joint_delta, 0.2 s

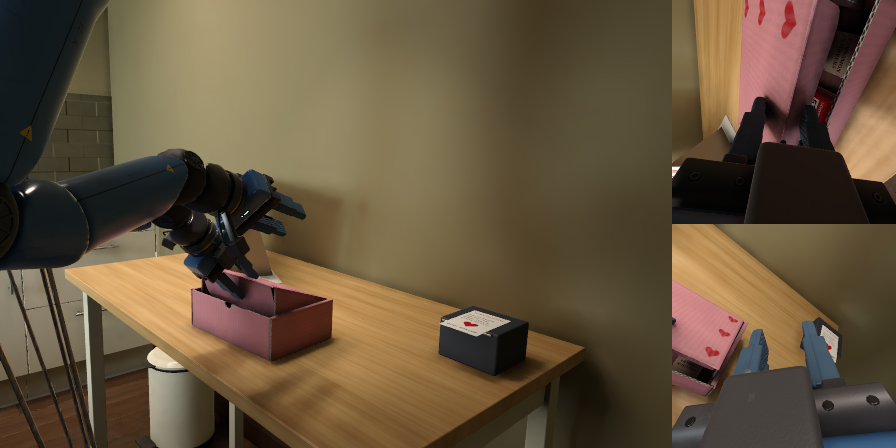R joints -26 -38 137 -40 -38 -2, 400 -159 259, 94 1 -35, 26 -70 66, 38. L joints -53 -9 107 -35 -72 -34, 416 -23 117, 69 0 -72, -72 0 -69, 37. Torso joints 769. Base. Camera -188 -764 390, 75 64 -16, 65 -76 3

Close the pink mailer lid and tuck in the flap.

R620524513689502198500 L497497495493508510515 B500500500
